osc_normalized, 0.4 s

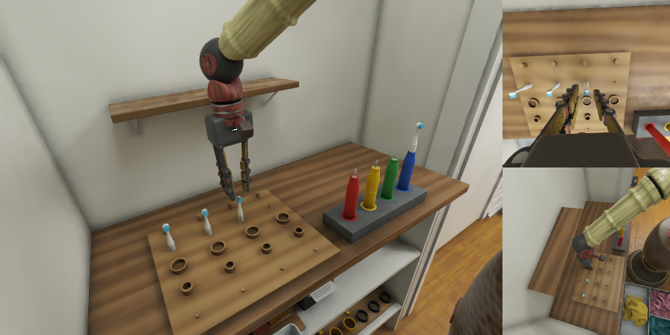R 636 232 118, -1 0 -100, -18 -98 0, 31. Base. Camera 220 510 432, 70 -54 -47, -64 -76 -7

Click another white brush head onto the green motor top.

[-0.004, 0.003, -0.239, 0.000, 0.000, 0.000, 0.53, 0.000, 0.000, 0.000]
